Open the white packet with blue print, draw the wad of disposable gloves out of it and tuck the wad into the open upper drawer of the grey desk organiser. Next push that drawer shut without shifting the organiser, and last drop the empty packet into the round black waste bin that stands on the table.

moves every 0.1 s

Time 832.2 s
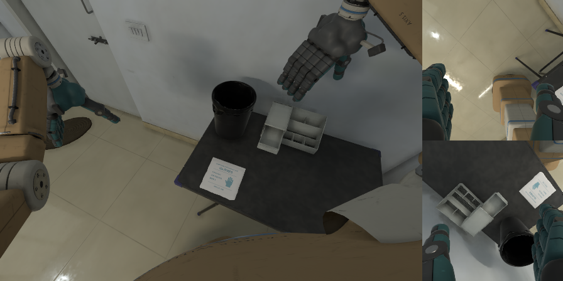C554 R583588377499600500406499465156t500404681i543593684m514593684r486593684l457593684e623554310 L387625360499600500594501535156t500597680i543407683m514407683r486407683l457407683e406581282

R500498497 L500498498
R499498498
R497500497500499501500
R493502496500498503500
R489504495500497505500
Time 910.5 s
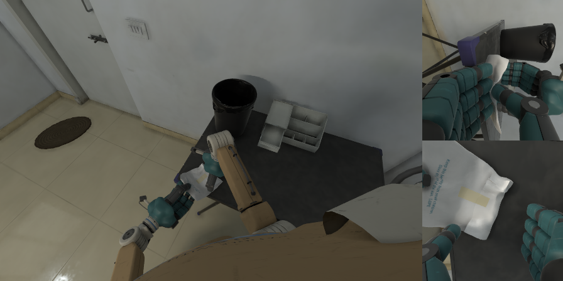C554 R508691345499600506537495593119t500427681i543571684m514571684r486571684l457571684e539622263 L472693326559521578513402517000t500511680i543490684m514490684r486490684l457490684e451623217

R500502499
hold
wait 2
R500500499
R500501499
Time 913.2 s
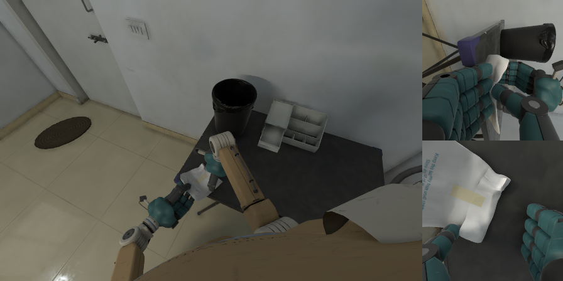C554 R510694346499600506537495593120t500425680i543571684m514571684r486571684l457571684e541622265 L472694326559521578513402517000t500511680i543490684m514490684r486490684l457490684e451623217

R502498501
R502498501
hold
R501499500t500500501
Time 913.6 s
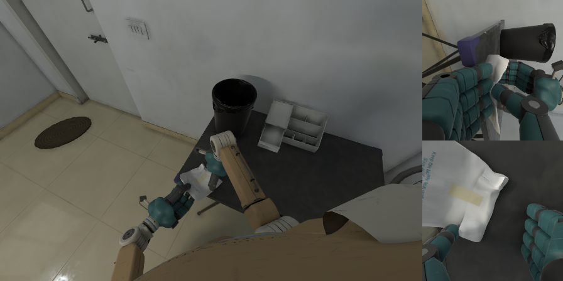C554 R510694347499600506537495593120t500425680i543571684m514571684r486571684l457571684e542622266 L472693326559521578513402517000t500511680i543490684m514490684r486490684l457490684e451623217

hold
hold
R499498499500499500500t500504501i500498500m500498500r500498500l500498500
R499498498500498500500t500510500i500493500m500493500r500493500l500493500
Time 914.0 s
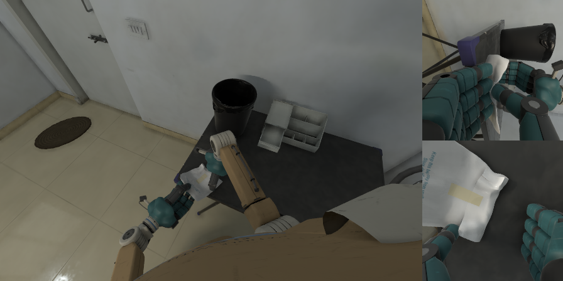C554 R510694347499600506536495593118t500426681i543570684m514570684r486570684l457570684e542622266 L472693326559521578513402517000t500511680i543490684m514490684r486490684l457490684e451623217

R498499498500497500500t500511500i500489500m500489500r500489500l500489500
R498499498500497500500t500511500i500489500m500489500r500489500l500489500
R498499498501497500500t500511500i500489500m500489500r500489500l500489500
R499499498501497500500t500512500i500489500m500489500r500489500l500489500
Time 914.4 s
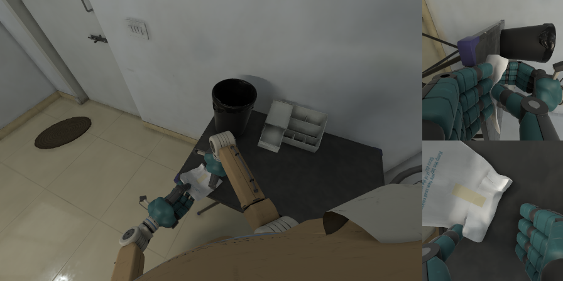C554 R509694346498600506532495595095t500437680i543557684m514557684r486557684l457557684e541622266 L472694326559521578513402517000t500511680i543490684m514490684r486490684l457490684e451623217

R499499498500497500500t500512500i500489500m500489500r500489500l500489500
R499499499500498500500t500512500i500488500m500488500r500488500l500488500
R498499499501498500500t500512500i500490500m500490500r500490500l500490500
R498499498501497500500t500511500i500495500m500495500r500495500l500495500
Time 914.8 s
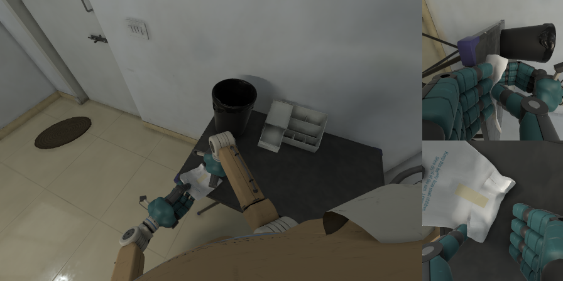C554 R508694346498600506528495596071t500447681i543545684m514545684r486545684l457545684e541622266 L472694326559521578513402517000t500511680i543490684m514490684r486490684l457490684e451623217

R498499498500497500500t500505500i500497500m500497500r500497500l500497500
R499499499500498500500t500505500
R499499499501498500500t500502500
R499499498501497500500t500507499i500496499m500496499r500496499l500496499
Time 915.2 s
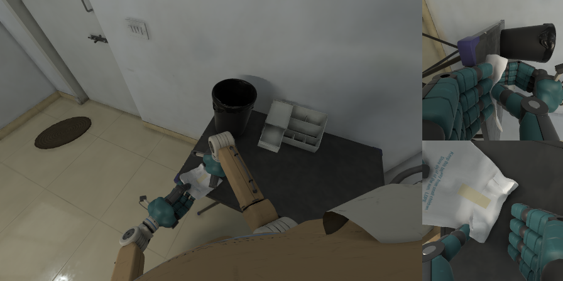C554 R508694346498600506525495597066t500451681i543543684m514543684r486543684l457543684e541622265 L472694326559521578513402517000t500511680i543490684m514490684r486490684l457490684e451623217

R499499498t500501500i500499500m500499500r500499500l500499500
Rt500505499i500497499m500497499r500497499l500497499
Rt500502500i500501500m500501500r500501500l500501500
hold
Rt500502500
hold
Rt500503500i500497500m500497500r500497500l500497500
R499499500t500508500i500492500m500492500r500492500l500492500
R498499500500499500500t500504500i500499500m500499500r500499500l500499500
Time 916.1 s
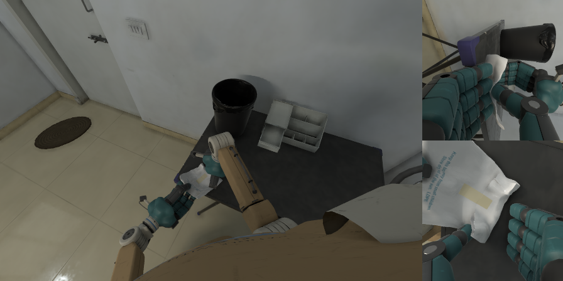C554 R507694346498600506524495597059t500455680i543539683m514539683r486539683l457539683e540622265 L472693326559521578513402517000t500511680i543490684m514490684r486490684l457490684e451623217

R498498500500498500500t500508499i500498500m500498500r500498500l500498500
R498498500500498501500t500502500i500498500m500498500r500498500l500498500
R498498500500498501500t500505500i500495500m500495500r500495500l500495500
R498498500500498500500t500504500i500495500m500495500r500495500l500495500
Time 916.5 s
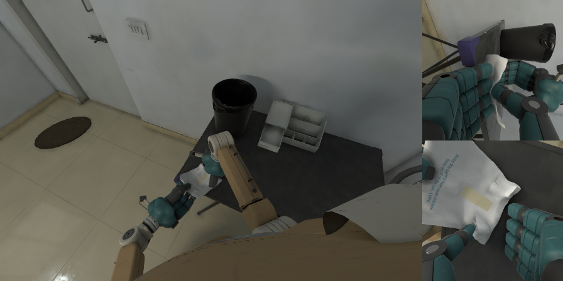C554 R506694346496600505521496598051t500459680i543536683m514536683r486536683l457536683e540622266 L472694326559521578513402517000t500511680i543490684m514490684r486490684l457490684e451623217

R498498499500498500500t500505500i500495500m500495500r500495500l500495500
R498498499500498501500t500507500i500494500m500494500r500494500l500494500
R498498499500498501500t500511500i500490500m500490500r500490500l500490500
R498498500t500512500i500488500m500488500r500488500l500488500
